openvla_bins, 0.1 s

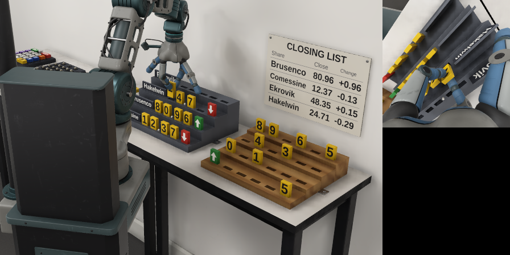R -65 -149 1942, -4 89 45, 71 -29 64, 7, tips 0 -13 157, 124 0 138, 0 13 158, -124 0 138. Base. Camera 764, 1 -91 -41

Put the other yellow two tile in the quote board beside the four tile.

128 128 128 129 128 127 0 128 128 128 128 128 128 128 128 128 128 128 128 128 128 128
